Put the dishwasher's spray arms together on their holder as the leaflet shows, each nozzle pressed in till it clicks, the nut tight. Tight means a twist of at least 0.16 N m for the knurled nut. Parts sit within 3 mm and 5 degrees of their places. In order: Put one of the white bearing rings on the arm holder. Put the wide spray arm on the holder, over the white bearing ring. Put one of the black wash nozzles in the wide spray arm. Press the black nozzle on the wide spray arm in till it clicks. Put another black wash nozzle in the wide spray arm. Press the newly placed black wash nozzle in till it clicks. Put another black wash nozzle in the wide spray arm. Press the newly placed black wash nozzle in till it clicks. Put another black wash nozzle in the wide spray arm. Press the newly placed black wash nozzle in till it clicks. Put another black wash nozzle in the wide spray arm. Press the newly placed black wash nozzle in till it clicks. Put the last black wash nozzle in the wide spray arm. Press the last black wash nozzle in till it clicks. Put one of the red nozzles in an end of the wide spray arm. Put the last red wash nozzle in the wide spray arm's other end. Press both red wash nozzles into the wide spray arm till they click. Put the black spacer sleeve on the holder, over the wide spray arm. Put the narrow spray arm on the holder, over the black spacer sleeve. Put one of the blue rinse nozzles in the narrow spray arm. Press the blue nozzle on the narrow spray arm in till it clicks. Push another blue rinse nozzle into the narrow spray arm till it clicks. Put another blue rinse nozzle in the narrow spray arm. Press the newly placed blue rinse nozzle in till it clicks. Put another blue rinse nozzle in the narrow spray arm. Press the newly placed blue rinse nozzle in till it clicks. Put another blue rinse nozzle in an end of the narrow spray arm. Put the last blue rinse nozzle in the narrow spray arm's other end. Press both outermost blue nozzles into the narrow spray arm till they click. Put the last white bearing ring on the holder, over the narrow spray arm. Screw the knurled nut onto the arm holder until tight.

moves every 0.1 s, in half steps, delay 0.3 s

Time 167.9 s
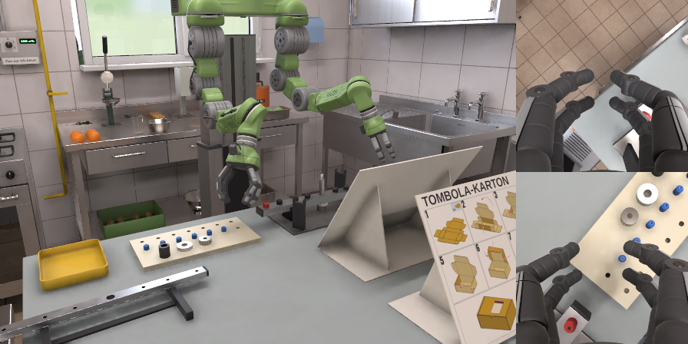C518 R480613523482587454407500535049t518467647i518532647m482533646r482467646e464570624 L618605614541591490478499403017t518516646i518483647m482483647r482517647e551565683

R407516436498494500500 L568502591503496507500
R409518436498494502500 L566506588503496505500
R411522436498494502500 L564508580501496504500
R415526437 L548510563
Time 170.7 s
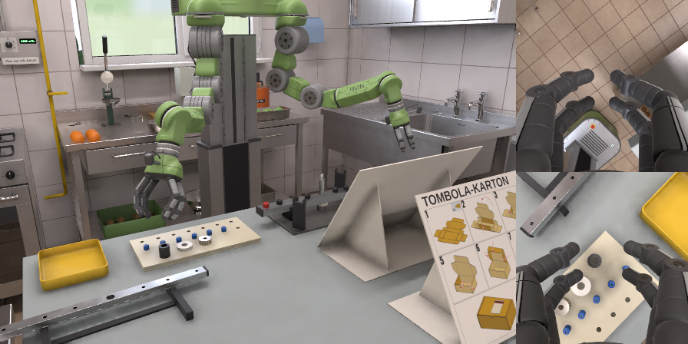C518 R433611495485587453405500531049t518467647i518532647m482533646r482468646e450562601 L645607647534594493482499402017t518516646i518483647m482484647r482517647e559564691

R473548493498504500500
R484532497
R494514501
hold
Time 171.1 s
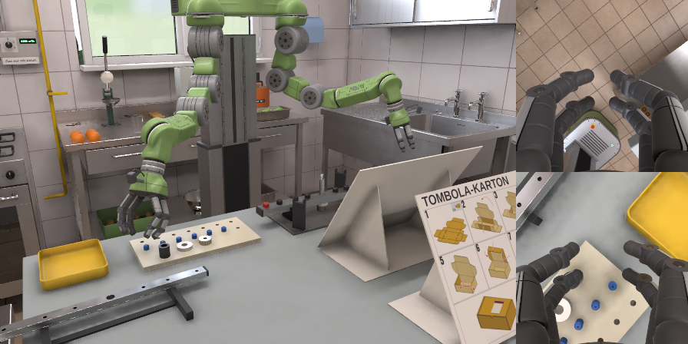C518 R424622492483587454406500535049t518467647i518532647m482533646r482468646e447562597 L644607646534594493482500402017t518516646i518483647m482484647r482517647e559564691

hold
hold
R501480506
R502460511
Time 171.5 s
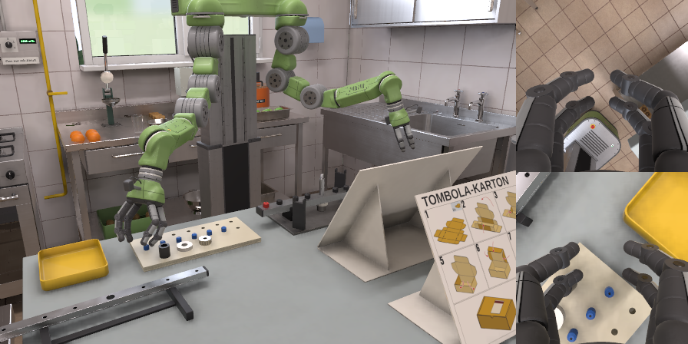C518 R423624491483587453406500535049t518467647i518532647m482533646r482468646e446563597 L644607647534594493482499402017t518516646i518483647m482484647r482517647e559564691

R506442515
R509434522
R510444526
R510464526
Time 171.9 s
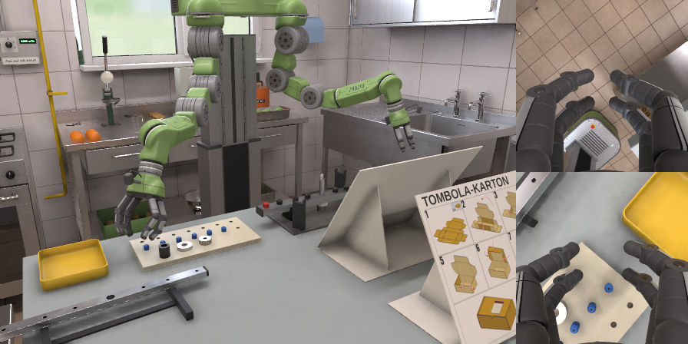C518 R424617493483587453406500535049t518467647i518532647m482533646r482468646e447562599 L644607646534594493482500402017t518516646i518483647m482484647r482517647e559564691

R505484517
hold
hold
hold
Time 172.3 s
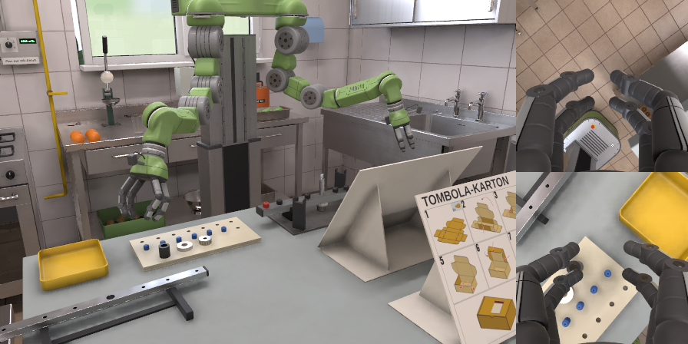C518 R425609497483587453406500535049t518467647i518532647m482533646r482468646e448562603 L645607647534594493482499402017t518516646i518483647m482484647r482517647e559564691

R510496488500498500500
R521498473500496500500
R531514459500492502500
R537536451500490502500
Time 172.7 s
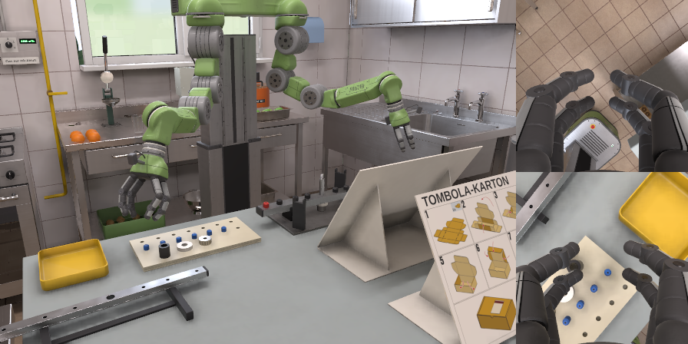C518 R426609496483587453406500535049t518467647i518532647m482533646r482468646e448562602 L644607647534594493482500402017t518516646i518483647m482484647r482517647e559564691

R536552453500490500500
R528558464500492500500
R520550477
R512534488
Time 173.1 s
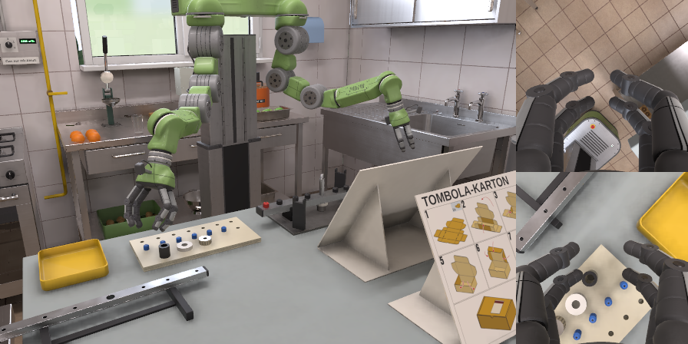C518 R433616486485587453404499529049t518467647i518532647m482533646r482468646e449559593 L645607647534594493482499402017t518516646i518483647m482484647r482517647e559564691

R505516497
R502504502
hold
hold
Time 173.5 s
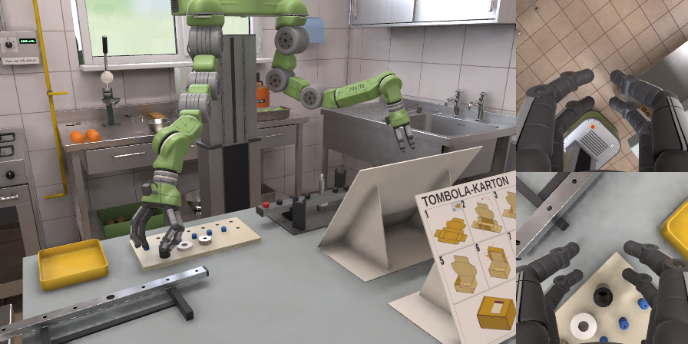C518 R436624482486587453404499527049t518467647i518532647m482533646r482468646e450558589 L644607646534594493482500402017t518516646i518483647m482484647r482517647e559564691

R505494521498500500500
R508490538498498498500
R511496544498498498500
R508500538
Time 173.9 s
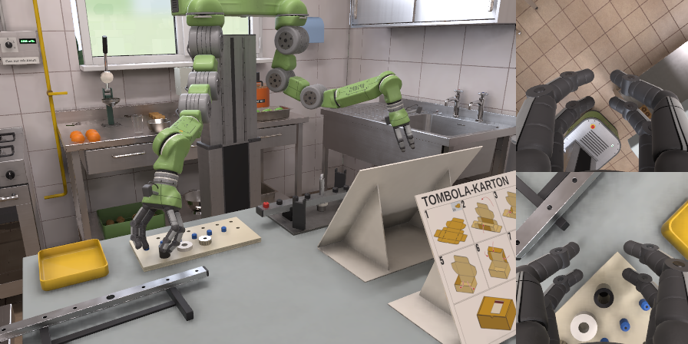C518 R436624483486587452404499527049t518467647i518532647m482533646r482468646e451559590 L644607646534594493482500402017t518516646i518483647m482484647r482517647e559564691

R506504525
hold
hold
hold
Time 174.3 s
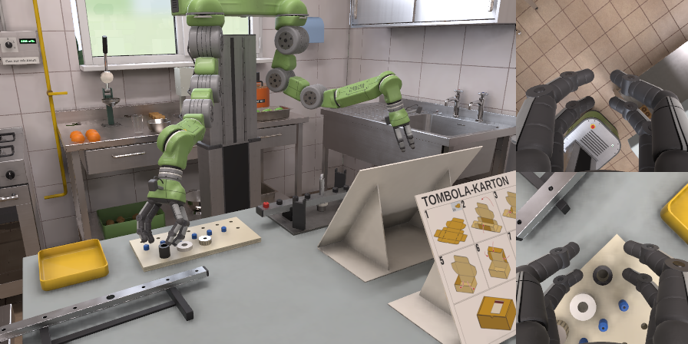C518 R438624491487586451404501526049t518467647i518532647m482533646r482468646e451564598 L644607647534594493482499402017t518516646i518483647m482484647r482517647e559564691

R500506502t500503500i500497500m500497500r500502500
R499514504t500505500i500495500m500495500r500504500
R499518504t500505500i500495500r500504500
R500520502t500506500i500495500m500495500r500504500
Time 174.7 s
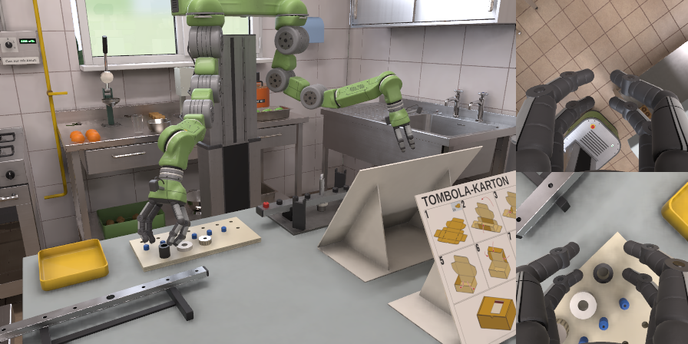C518 R438625490487587452404500526048t518468647i518532647m482533646r482468646e451564598 L645607646534594493482500402017t518516646i518483647m482484647r482517647e559564691

R500518500t500506500i500495500m500495500r500504500
R500510500t500506500i500495500m500495500r500504500
R500504502t500506500i500495500m500495500r500504500
Rt500506500i500495500m500495500r500504500
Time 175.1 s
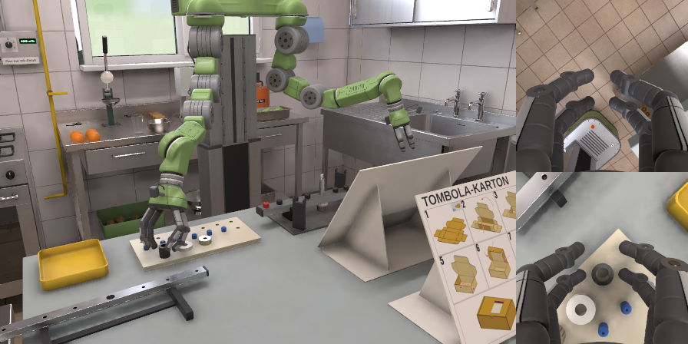C518 R438629491487587452404501526036t518474647i518526647m482527646r482472646e451565598 L644607647534594493482499402017t518516646i518483647m482484647r482517647e559564691

Rt500506500i500495500m500495500r500504500
Rt500506500i500495500m500495500r500504500
Rt500505500i500495500m500495500r500504500
Rt500505500i500495500m500499500r500499500
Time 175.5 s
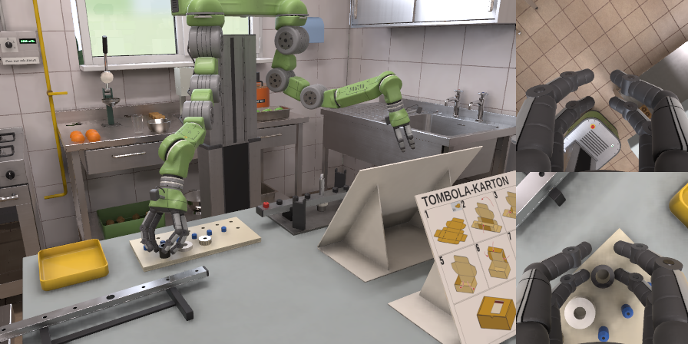C518 R438630490487587452404500526020t518483647i518520647m482521647r482477646e451565597 L644607647534594493482500402017t518516646i518483647m482484647r482517647e559564691

Rt500505500i500495500r500499500
Rt500505500i500495500
Rt500506500i500495500
Ri500494500
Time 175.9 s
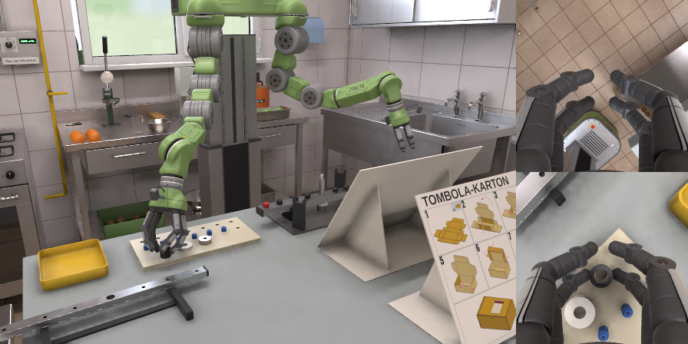C518 R438630490487587452404501526010t518489647i518515647m482519647r482478647e451565597 L644607647534594493482499402017t518516646i518483647m482484647r482517647e559564691

Ri500494500
Ri500496500m500499500
R500496502t500508496i500490495m500489496r500511497
R500492502t500505498i500495497m500494498r500506499
